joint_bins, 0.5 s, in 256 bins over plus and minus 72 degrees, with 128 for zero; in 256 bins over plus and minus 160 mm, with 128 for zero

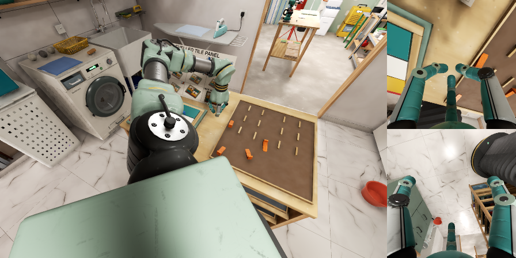R joints -8 101 12 115 -113 107 82, 345 -476 267, 0 0 -100, 0 100 0, 142, tips 0 -82 147, 71 41 147, -71 41 147. L joints 69 86 -89 90 -116 83 -12, 356 588 84, -1 0 -100, 99 14 -1, 18, tips 0 18 146, 14 -8 145, -15 -9 145. Torso joints 491. Base. Head 71 50. Camera 49 74 643, 21 61 -76, 95 -33 0

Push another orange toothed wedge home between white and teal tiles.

129 127 127 129 127 128 128 255 128 128 128 128 128 128 128 128 128 134 113 119 124 127 125 113 41 128 128 128 128 128 128 128 128 128 129 128 128 128 128 128
